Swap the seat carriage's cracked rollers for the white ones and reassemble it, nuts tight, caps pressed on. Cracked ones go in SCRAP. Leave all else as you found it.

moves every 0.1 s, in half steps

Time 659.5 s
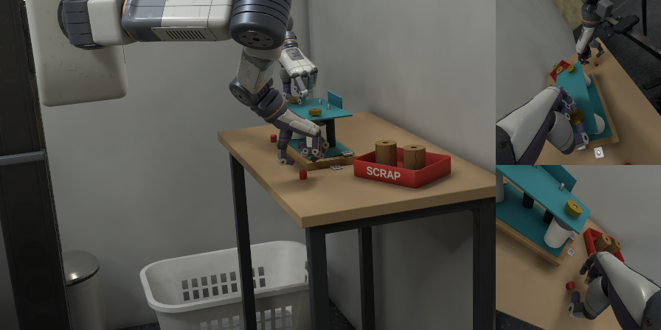C516 R522623681500600500597500523022t516521606i517573608m507543574r490540566l478539559e505532604 L522603746500600500461500592011t518472606i518435607m506455563r490457556l478458551e451527813

L499498496500600500500
L501500496500614500500e563540441
L501500494500624500500
L502498492500628500500e582512402
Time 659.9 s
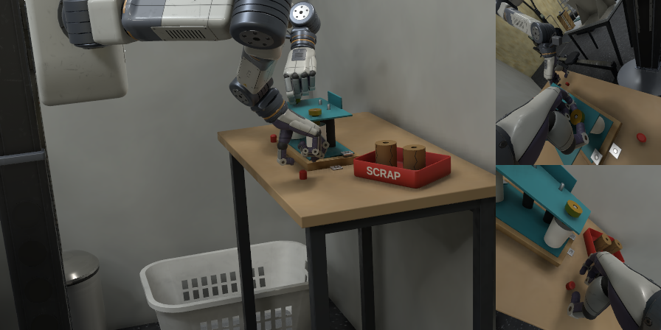C516 R522623681500600500597500523022t516521606i517573608m507543574r490540566l478539559e505532604 L522603746501600499534500594011t518472606i518436607m506455563r490457556l478458551e462536804

L502498492502628500500e578510395
L499498494502626500500e570496393
L497498493502628499500
L495498495502626499500
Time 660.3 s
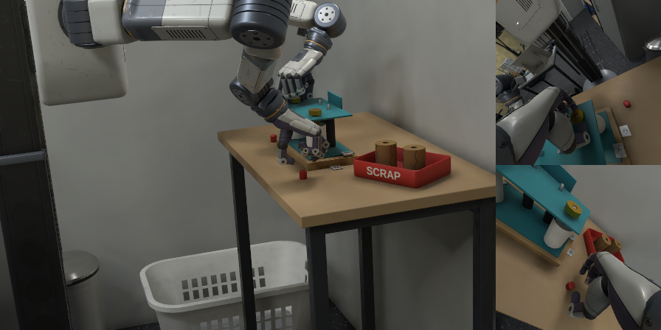C516 R522623681500600500597500523022t516521606i517573608m507543574r490540566l478539559e505532604 L522603745501600498592500540012t521472606i518436608m506455563r490457556l478458551e474536786

L495500497502620499500e535486428
L495498497504598501500
L496498499504570501500t495484492
L498498501504538499500
